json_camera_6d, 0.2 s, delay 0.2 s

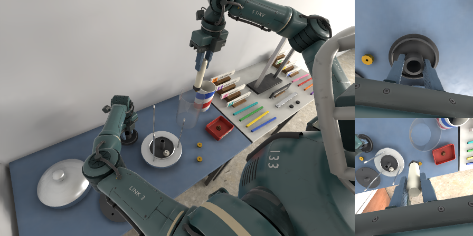R 86 -183 610, -12 62 77, 83 -37 42, 25. L -235 76 817, -12 62 77, 57 -59 57, 35. Base. Camera 766, 11 -63 -77
{"right": {"position": [0.086, -0.183, 0.610], "rotation": [-0.551, -0.688, 0.473, 0.827, -0.371, 0.423], "gripper": 0.025}, "left": {"position": [-0.235, 0.076, 0.817], "rotation": [-0.810, -0.510, 0.288, 0.574, -0.592, 0.566], "gripper": 0.035}, "base": [0.000, 0.000, 0.000]}

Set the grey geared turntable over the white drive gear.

{"right": {"position": [0.087, -0.183, 0.609], "rotation": [-0.551, -0.688, 0.473, 0.827, -0.371, 0.423], "gripper": 0.015}, "left": {"position": [-0.225, 0.018, 0.745], "rotation": [-0.778, -0.539, 0.322, 0.618, -0.566, 0.547], "gripper": 0.027}, "base": [0.000, 0.000, 0.000]}
